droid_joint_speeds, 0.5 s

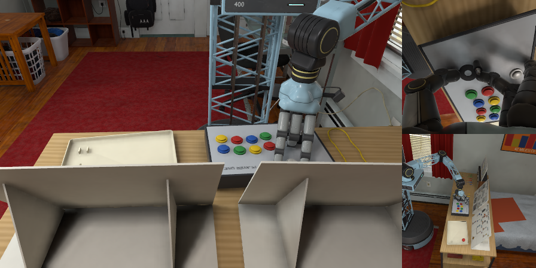R joints -58 86 -75 111 92 75 -42, 663 68 54, 0 0 -100, 98 -20 0, 31, tips 0 -30 158, 30 119 161, 0 24 160, -30 120 161. Torso joints 586. Camera 1319 -152 537, -81 -3 -59, -4 100 0

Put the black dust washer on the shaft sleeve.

[-0.02, -0.07, -0.09, 0.04, -0.09, 0.06, 0.00, 0.90, 0.000, 0.000, 0.000, 0.000, -0.024, 0.016, 0.000, 0.000, 0.000, 0.000, -0.020, 0.013, -0.003]
